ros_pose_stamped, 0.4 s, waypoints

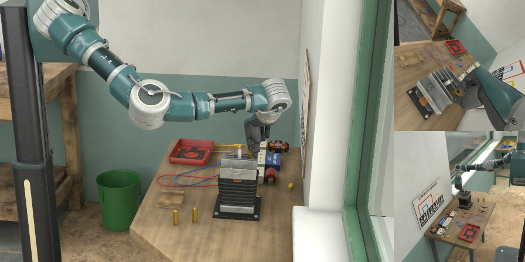R 576 -138 181, 0 0 -100, -28 96 0, 2, tips 15 34 124, 16 59 125, 6 43 74, -10 40 65, -21 39 59. Base. Camera 474 -1678 829, -3 93 -36, 100 4 0
pose: {position: {x: 0.5762, y: -0.1385, z: 0.1809}, orientation: {x: -0.143, y: 0.990, z: 0.002, w: 0.002}}
gripper: {position: 0.0023}
thumb: {thumb_x: 0.0149, thumb_y: 0.0341, thumb_z: 0.1240}
index: {index_x: 0.0157, index_y: 0.0594, index_z: 0.1253}
middle: {middle_x: 0.0064, middle_y: 0.0434, middle_z: 0.0740}
ring: {ring_x: -0.0097, ring_y: 0.0400, ring_z: 0.0655}
little: {little_x: -0.0211, little_y: 0.0390, little_z: 0.0593}
base: {forward: 0.0000, left: 0.0000, turn_left: 0.000}

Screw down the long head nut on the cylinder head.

pose: {position: {x: 0.5753, y: -0.1399, z: 0.1818}, orientation: {x: 0.264, y: 0.964, z: -0.001, w: 0.000}}
gripper: {position: 0.0000}
thumb: {thumb_x: 0.0170, thumb_y: 0.0491, thumb_z: 0.1185}
index: {index_x: 0.0188, index_y: 0.0439, index_z: 0.1188}
middle: {middle_x: 0.0064, middle_y: 0.0435, middle_z: 0.0685}
ring: {ring_x: -0.0097, ring_y: 0.0400, ring_z: 0.0602}
little: {little_x: -0.0202, little_y: 0.0396, little_z: 0.0550}
